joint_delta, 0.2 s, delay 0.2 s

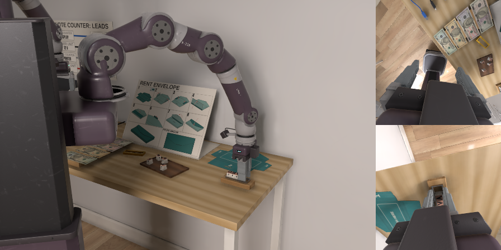R joints 73 69 29 55 0 27 60, 196 -630 40, 0 -1 -100, -73 68 -1, 24. L joints -23 44 3 89 0 44 23, 488 9 290, 0 0 -100, 0 -100 0, 94. Torso joints 824. Base. Camera -897 -263 614, 94 -15 -32, -16 -99 -1

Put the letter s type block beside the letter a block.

R461420534571497479328500 L500501500499500500499500 B500500500
